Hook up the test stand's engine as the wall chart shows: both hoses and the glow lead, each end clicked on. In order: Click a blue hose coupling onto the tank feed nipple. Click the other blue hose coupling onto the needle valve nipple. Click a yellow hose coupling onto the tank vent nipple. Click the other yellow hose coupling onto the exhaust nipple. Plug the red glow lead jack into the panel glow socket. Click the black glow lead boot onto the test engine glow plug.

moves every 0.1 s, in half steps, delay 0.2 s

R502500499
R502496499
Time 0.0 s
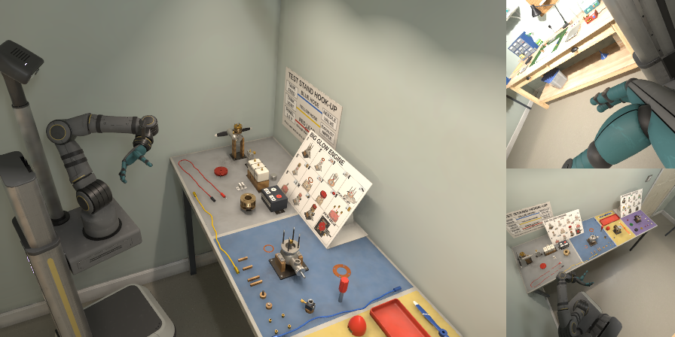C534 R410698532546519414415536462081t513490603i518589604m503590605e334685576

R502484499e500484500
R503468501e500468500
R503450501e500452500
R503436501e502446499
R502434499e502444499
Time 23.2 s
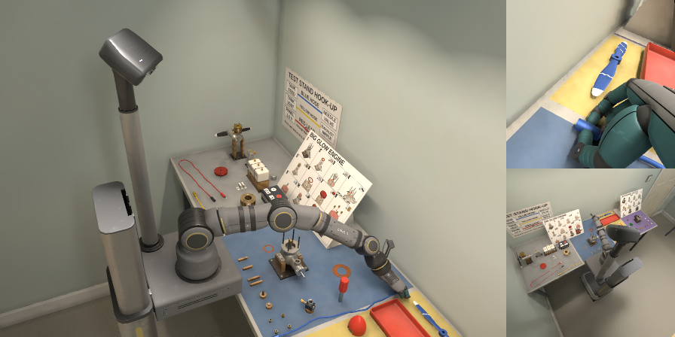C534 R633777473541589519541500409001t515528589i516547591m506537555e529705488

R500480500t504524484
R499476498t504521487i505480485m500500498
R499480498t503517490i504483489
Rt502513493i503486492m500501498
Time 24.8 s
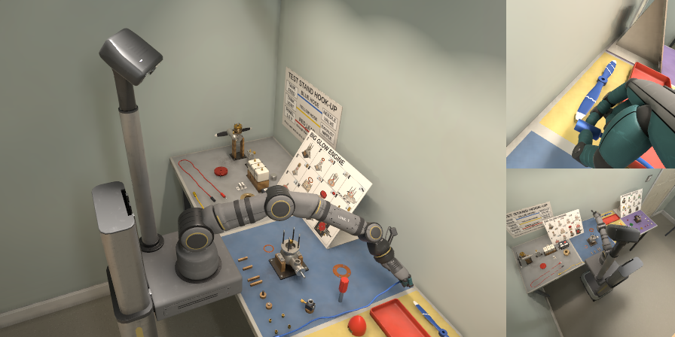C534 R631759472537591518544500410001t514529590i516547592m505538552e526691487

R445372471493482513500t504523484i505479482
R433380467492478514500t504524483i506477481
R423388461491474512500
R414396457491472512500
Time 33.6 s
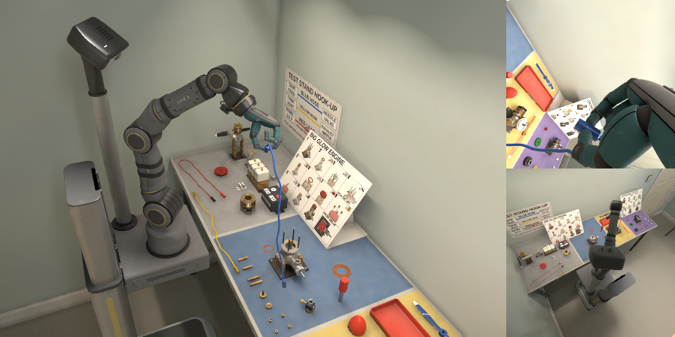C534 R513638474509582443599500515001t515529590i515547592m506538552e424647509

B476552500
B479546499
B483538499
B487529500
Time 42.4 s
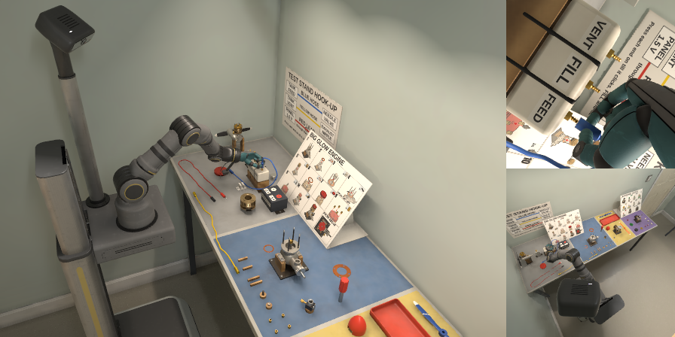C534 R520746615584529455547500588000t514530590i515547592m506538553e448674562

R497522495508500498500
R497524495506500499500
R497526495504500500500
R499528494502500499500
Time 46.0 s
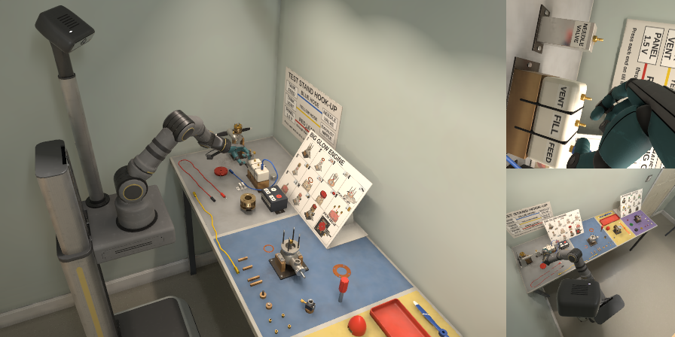C534 R503747623563567462555495583015t514520590i514559591m506536562e444667557

R483508503527508540500
R483510503528508542500
R485510502530506541500
R485510502530506541500
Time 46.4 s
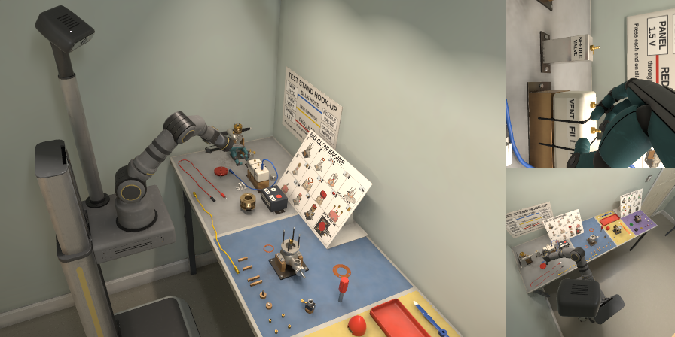C534 R499749624544585471560496580015t514520590i514559591m506536562e445666552

R483510503530506541500
R483512503530508541500
R483512503531508540500
R485512502531508538500e527518458
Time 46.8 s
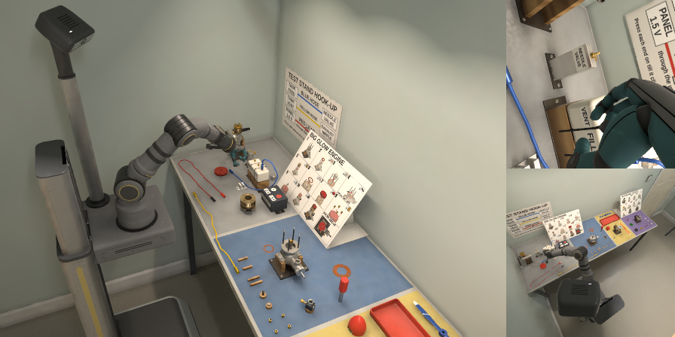C534 R496751625522596485564497577015t514520590i514559591m506536562e447666547

R484512500531508538500
R484512500532508537500
R484514500532508537500
R485512502530506533500
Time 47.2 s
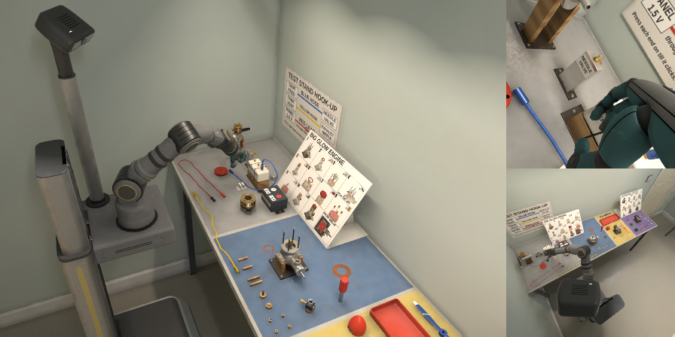C534 R492754626500600501568499573015t514520590i514559591m506536562e451668541

R487512501527506531500
R489510501523504524500
R491508500518504520500
hold
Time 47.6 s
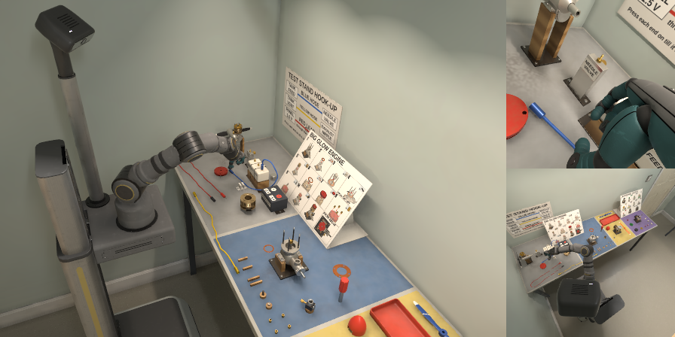C534 R489756627482597518571500570015t514520590i514559591m506536562e455673534

hold
hold
hold
R498514513505496504500t500502500i500498500
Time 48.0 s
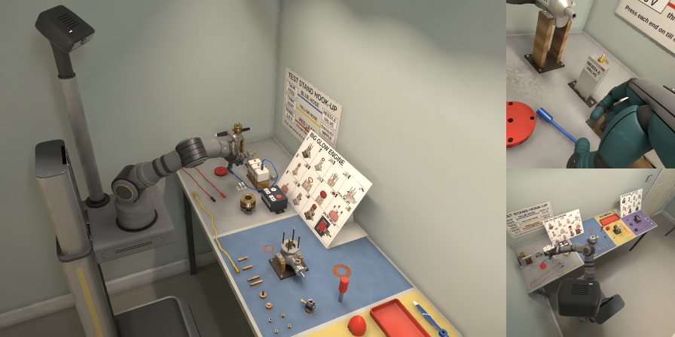C534 R488756627476594524572500569015t514520590i514559591m506536562e457677531

R496530530508490507500
R493544545511486512500
R491550553511484512500i500499500
R489554554512484514500t501503499i501497499m500500498
R489554554512484514500t500499500i500499500m499500500
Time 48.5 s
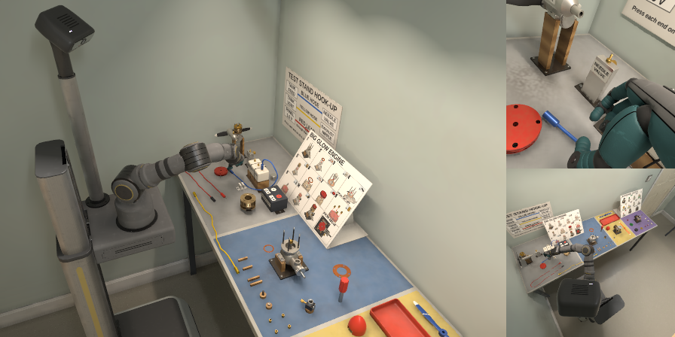C534 R487760631472592526569500572013t514521590i514557591m506536562e461683531

R491554549511486512500t501500500i500500501m500500501
R494550542510488510500t500499501
R493542529i500501500m500500501
R495534516505496504500
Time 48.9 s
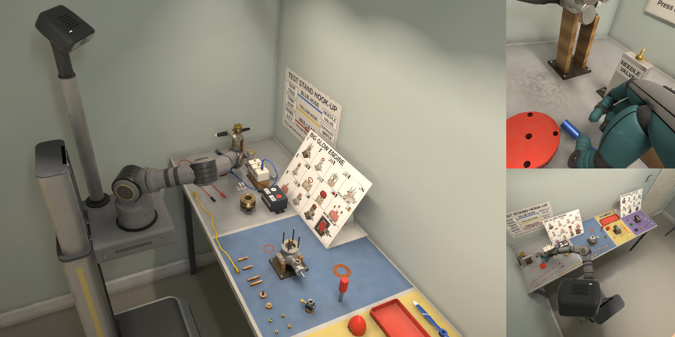C534 R485769640462588529562501579011t514522590i515556591m505536562e466700535

R497526506
R499520503e501524502
R499512503
hold
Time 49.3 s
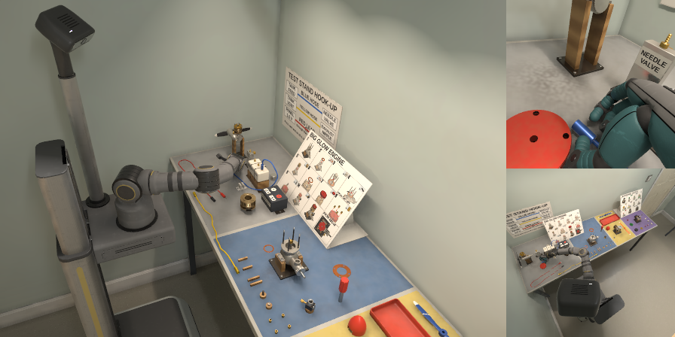C534 R484775644458586530559500581012t514522591i515557591m505536563e467709537

hold
Rt500503500i500498500
Rt500505500i500495500
hold
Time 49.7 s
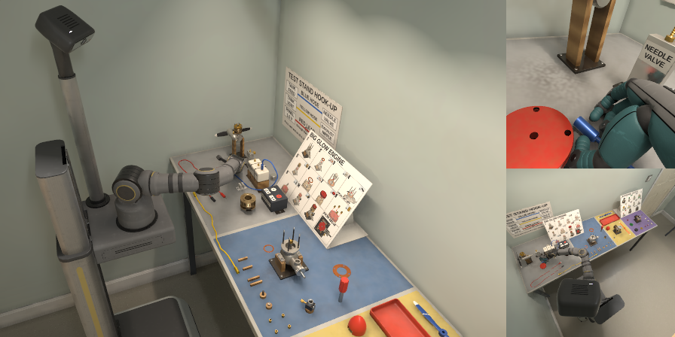C534 R484777644458586530559500581012t514522591i515557591m505536563e467711537

Ri500495500
Rt500502500i501495500
Ri501495500
Rt500498500i501497500
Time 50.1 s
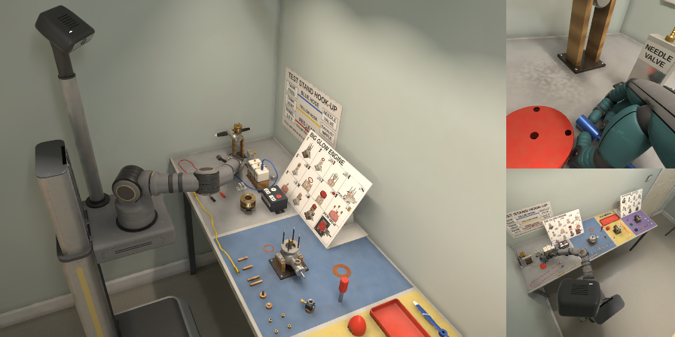C534 R484777644458586530559500581005t515526591i515552592m505536562e467711537

Rt500500499i500499499m500500499
Rt500502498i500497498m500500498
Ri500499498m500500497
Rt500503499i500498499
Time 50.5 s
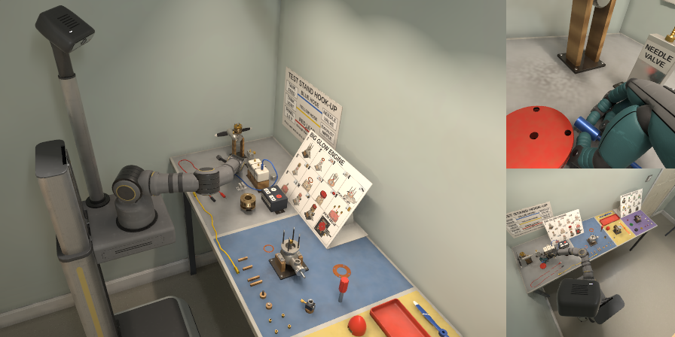C534 R484777644458586530559500581004t515526590i516549592m505536562e467711537

Rm500500497
hold
Rm500500497
Ri500497500
hold
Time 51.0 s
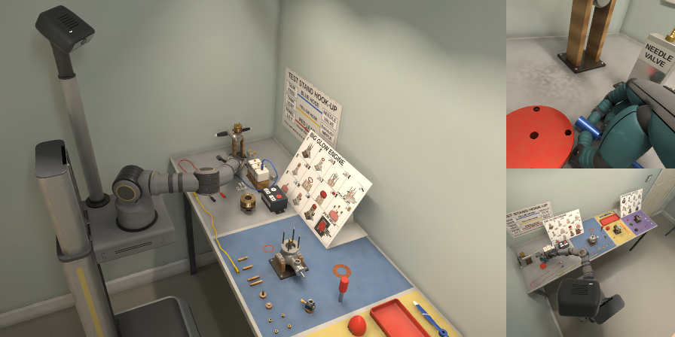C534 R484777644458586530559500581003t515527590i515549591m505536558e467711537

hold
R499482498
R495462496t501506499i501494497
R493440492498498497500t501510496i502490494m500501499
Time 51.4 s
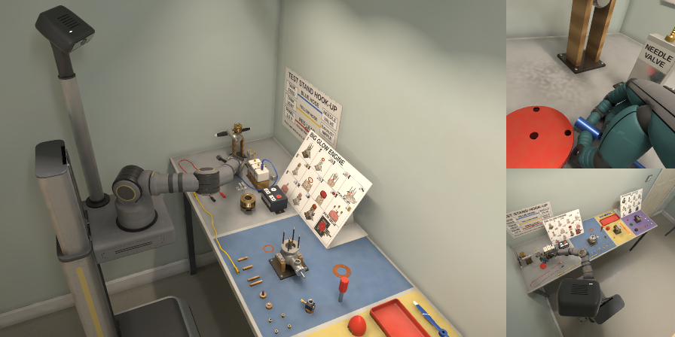C534 R484777644458586530559500581003t515527590i515548592m505536556e467711537

R489428485496496493500t502512495i503488493m500501498
R484424475489490485500
R477424463485486477500t502513494i503488492m500500498
R473426451480480468500t502516492i503486490m500500498
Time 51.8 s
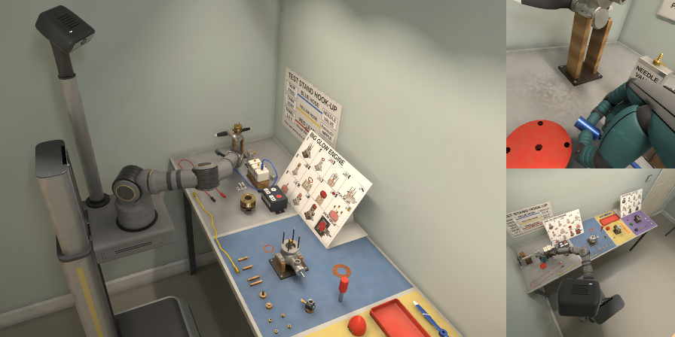C534 R483768643460587529558500581001t515528590i515547591m505537555e467705536

R470426446478478464500t503518490i504484488e468406472
R471430448477476463500t503520488i504482486e465414471
R474432453478476462500t504522486i505480484e463424475
R480438461480474461500t504523485i506478482e465434483
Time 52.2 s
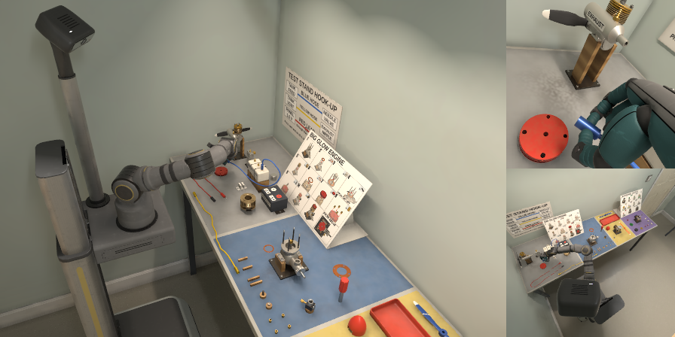C534 R479756635474595516549499587000t515529590i516547591m505537553e463689532

R488442470482474460500e466444489
R495448482483472461500
R500454491485472460500m500501500
R506460499487472461500t503519489i505481486m500501499
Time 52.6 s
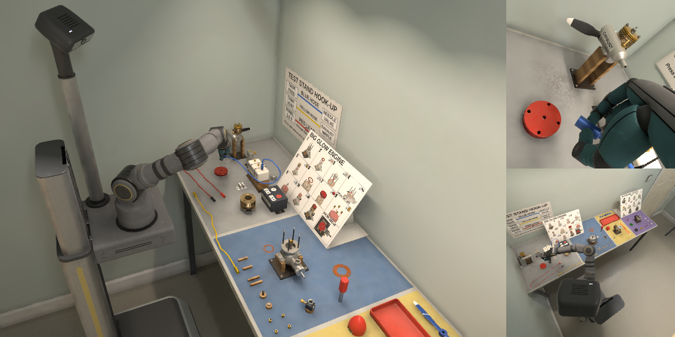C534 R476746628495600503536499593000t515530589i516547591m505537553e457677528

R511464503489472460500t502515492i503484489m500501498
R513464507492470461500t502511495i503487492
R513466507494470460500t501510496i502489493
R513466507495470459500m500500501
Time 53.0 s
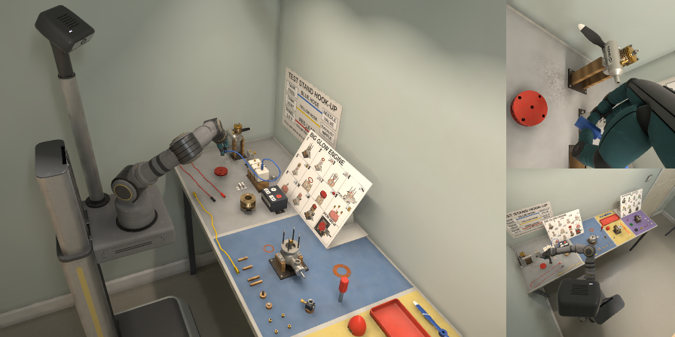C534 R478739628517598496520500598001t515530590i516547591m505538552e454672529

R513466507497470458500
R513466507498470460500e484486493
R515468506500470459500t503511494i501488492e485488490
R516470507502470460500
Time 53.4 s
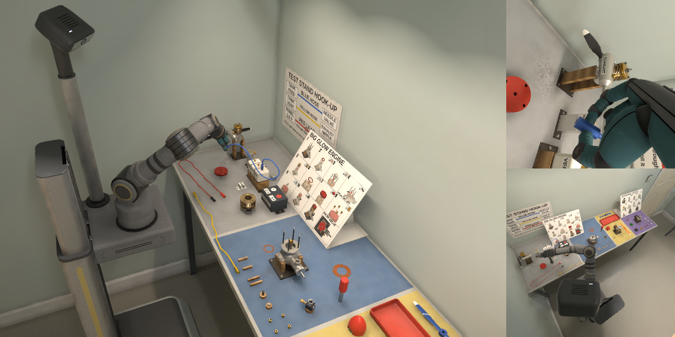C534 R481733629540592499503500600001t514529590i517547592m505538552e451668529

R516474507503470461500
R518478511504470463500i502489493
R520484516505468465500
R526494522507468468500
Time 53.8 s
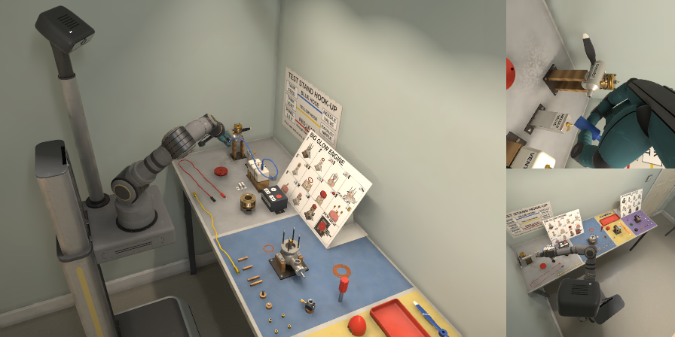C534 R484728631559580508486500599002t515528590i515547591m505538552e448666528

R529502527508466470500
R533508534509466472500
R535514538509466475500
R536518539510466476500
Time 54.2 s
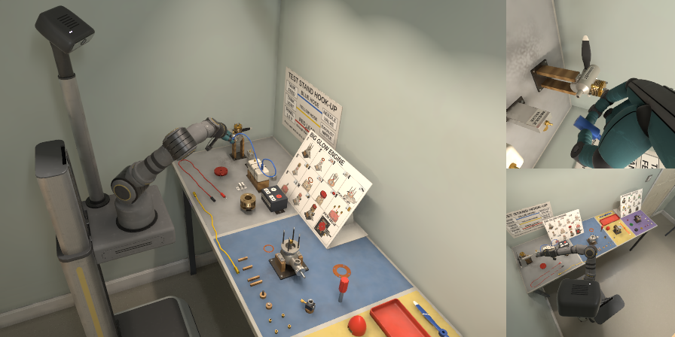C534 R488727635570568523468501595001t516529590i517547592m505538552e449667528

R537520541510466476500
R538522543511466478500
R538522543511468478500
R538522543512468480500
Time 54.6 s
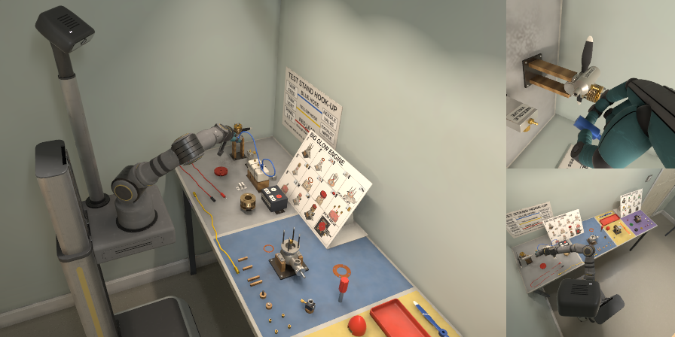C534 R494729643572556540451502587001t516529590i517547592m505538552e455673530

R536522539511470482500t502511495i501488492
R530518533510474485500
R523512524509480488500
R514508513505488493500i502489493
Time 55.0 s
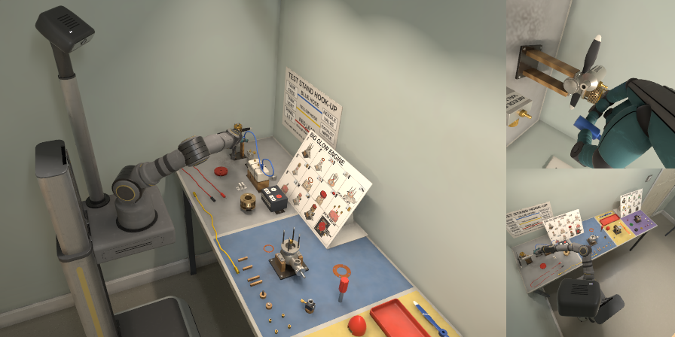C534 R500733650569545556436503577001t516529590i516547592m505538552e458679536

R507504505503494496500
hold
hold
hold
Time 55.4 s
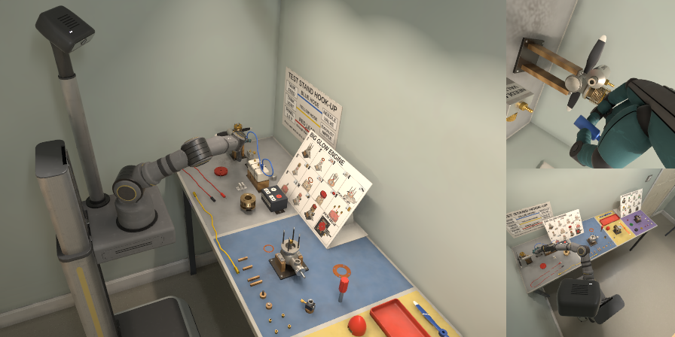C534 R502734653567541562431503572002t517528590i516547591m505538552e460682540

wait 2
R506508503501500493500
R512518509500498488500
R519528513500498484500
R520532514499498482500
